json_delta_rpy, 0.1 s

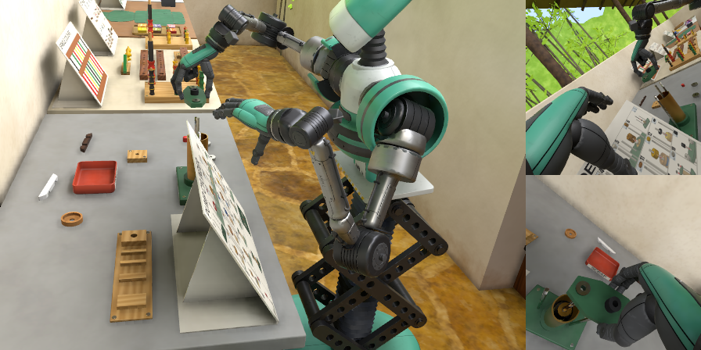R 482 -157 1087, -1 1 -100, 100 1 -1, 52, tips 15 13 124, 24 80 125, 6 80 125, -10 43 56, -22 42 51. L 410 207 1118, 31 -52 -80, -41 68 -60, 96, tips 15 12 123, 21 -106 124, 4 -106 125, -13 -107 122, -28 -104 102. Base. Camera 584 1169 1536, -20 -86 -46, -98 19 7

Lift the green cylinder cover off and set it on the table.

{"right": {"position": {"x": 2.6, "y": -22.2, "z": -9.6}, "rotation": {"roll": 0.1, "pitch": 0.3, "yaw": 0.0}, "grip": 0.38}}
